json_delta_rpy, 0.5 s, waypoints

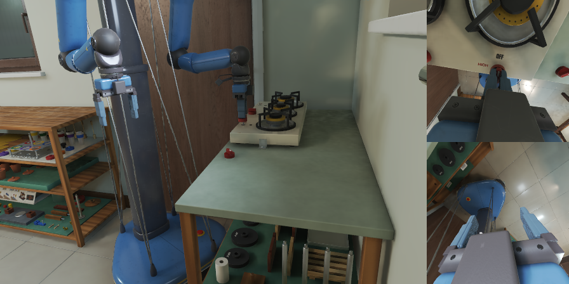R 215 -220 175, 0 0 -100, 0 -100 0, 94. L 297 252 94, 0 0 -100, 47 -88 0, 10. Base. Camera 1084 -612 384, -71 63 -32, 68 73 -7

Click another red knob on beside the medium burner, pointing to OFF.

{"right": {"position": {"x": -0.2, "y": 0.2, "z": 0.1}}, "left": {"position": {"x": 0.0, "y": -0.4, "z": -5.9}, "rotation": {"roll": 0.1, "pitch": 0.4, "yaw": -0.5}, "grip": 0.00}, "base": {"forward": 0.0, "left": 0.1, "turn_left": 0.0}}
